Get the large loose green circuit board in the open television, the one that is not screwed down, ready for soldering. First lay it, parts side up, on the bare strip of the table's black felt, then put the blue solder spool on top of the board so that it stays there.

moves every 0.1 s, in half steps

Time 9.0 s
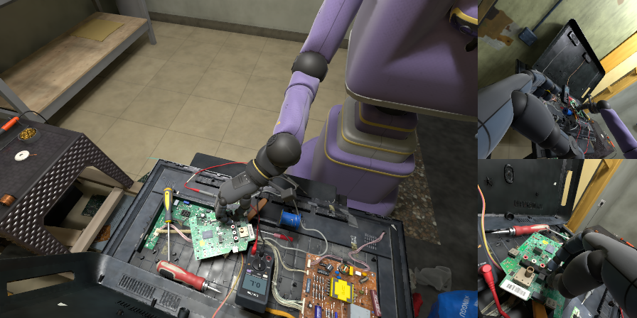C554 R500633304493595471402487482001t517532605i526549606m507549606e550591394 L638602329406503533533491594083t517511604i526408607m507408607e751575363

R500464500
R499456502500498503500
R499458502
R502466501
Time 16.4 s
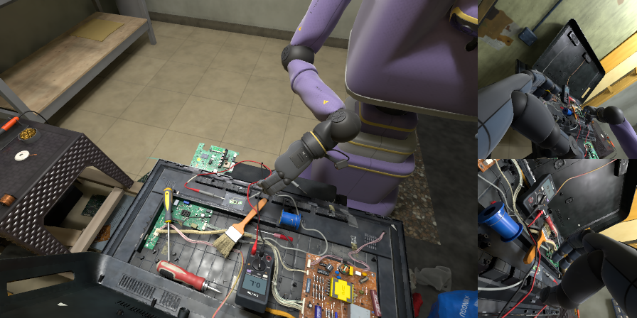C554 R525624324446582519443481420043t517511605i526570606m507570606e545593411 L638602329406503533533491594083t517511604i526408607m507408607e750575363

R540500448523472507500
R542500449520472507500
R542500449520472507500
R536500452520476507500
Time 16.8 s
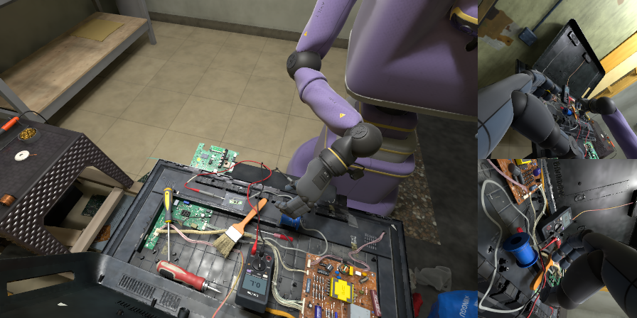C554 R533625313438576520462493408043t517511605i526570606m507570606e547592399 L639602329406503533533491594083t517511604i526408607m507408607e750575363

R532498457518478507500
R526498470512482505500
R517498480509488502500
hold
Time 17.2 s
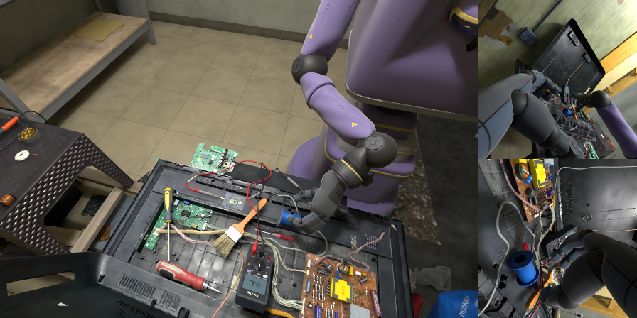C554 R538625307433572519472500404043t517511605i526570606m507570606e550590392 L639602329406503533533491594083t517511604i526408607m507408607e750575363

R503498497500498500500
hold
hold
R497514503
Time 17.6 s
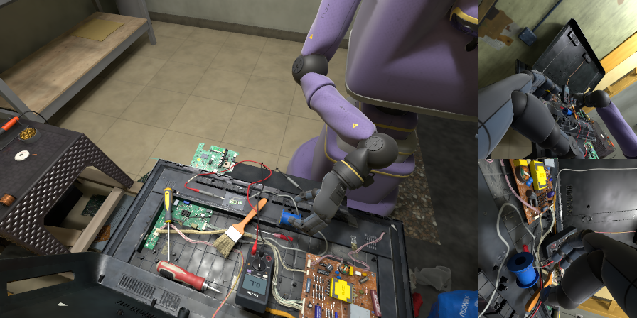C554 R538625306433572518473500404043t517511605i526570606m507570606e550590392 L639602329406503533533491594083t517511604i526408607m507408607e751575363

R496532505
R496544505
R495544503500500500500
R497536503
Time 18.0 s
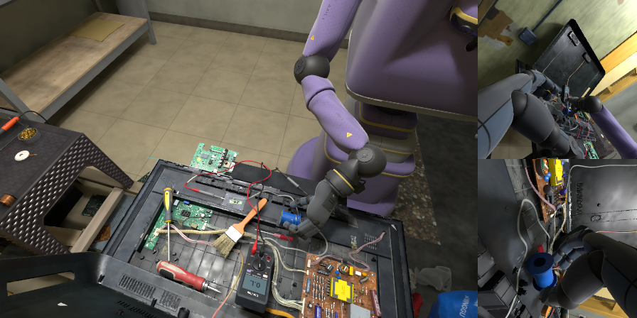C554 R537635307433572519473500404043t517511605i526570606m507570606e551591392 L639602329406503533533491594083t517511604i526408607m507408607e750575363

R500526503
R502514501
hold
hold
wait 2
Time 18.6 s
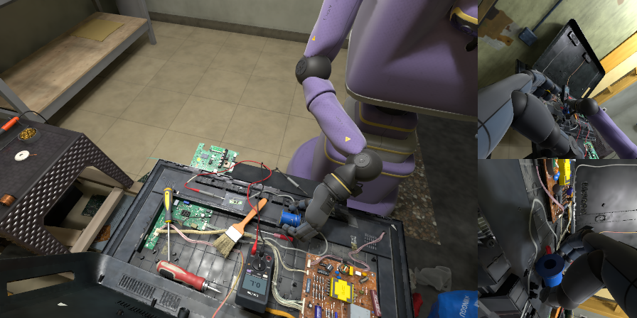C554 R537638306433572519473500404043t517511605i526570606m507570606e552591392 L639602329406503533533491594083t517511604i526408607m507408607e750575363

hold
R499496502
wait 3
R499498502t500506500i500495500m500495500
R499500502
Ri500495500m500495500
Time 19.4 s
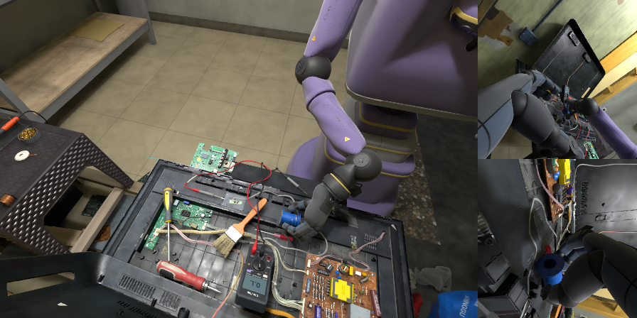C554 R537638306433572519473500404034t517516605i526566607m507566607e552591392 L639602329406503533533491594083t517511604i526408607m507408607e750575363

R502500501t500504500i500495500m500495500
R502502501t500503500i500495500m500495500
Rt500503500i500495500m500495500
Rt500504500i500495500m500495500
R500496503t500501500i500499500m500499500
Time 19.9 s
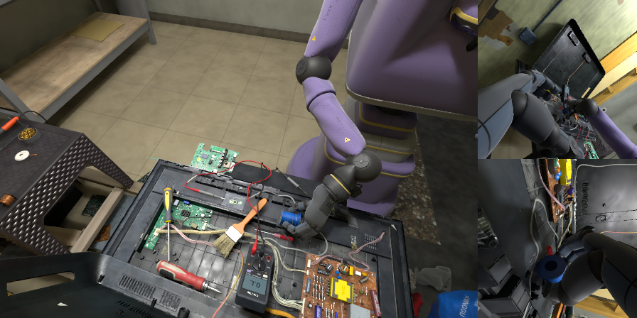C554 R537638306433572519473500404027t517518606i526560607m507560607e552591392 L639602329406503533533491594083t517511604i526408607m507408607e750575363

Rt501515497i500491497m500495499
R499492502t503529490i500481492m500490496
R499480502t504538482i500474487m500486494
R499466502t504536483e487494497
